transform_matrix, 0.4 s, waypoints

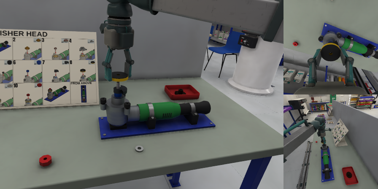R 762 -562 193, 0 0 -100, -92 -39 0, 55. Base. Camera 846 -4 403, -25 -86 -44, -97 25 7
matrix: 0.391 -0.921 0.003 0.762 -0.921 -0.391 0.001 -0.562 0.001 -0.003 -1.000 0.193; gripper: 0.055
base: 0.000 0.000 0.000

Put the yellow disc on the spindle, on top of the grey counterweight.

matrix: 0.391 -0.920 0.004 0.763 -0.921 -0.391 0.000 -0.563 0.001 -0.004 -1.000 0.168; gripper: 0.052
